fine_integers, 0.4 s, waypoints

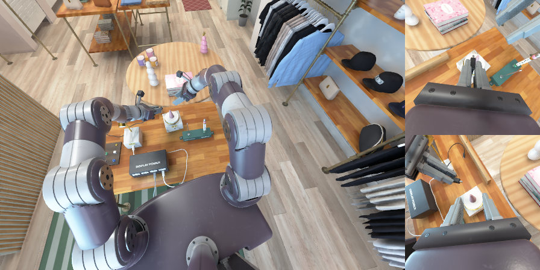R 617 -139 1035, 36 61 -71, 86 -50 0, 45. L 614 -25 1004, 43 -64 -64, -83 -56 0, 12. Base. Camera 6 -27 1666, 47 -20 -86, -40 -92 0
61734,-13865,103515,-22485,-12925,-9324,4482,61407,-2469,100356,22377,-11783,10503,1183,0,0,0

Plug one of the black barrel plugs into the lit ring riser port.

61797,-13472,102769,-22489,-12933,-9333,4482,61419,-2754,100680,23154,-11459,10281,0,0,0,-1
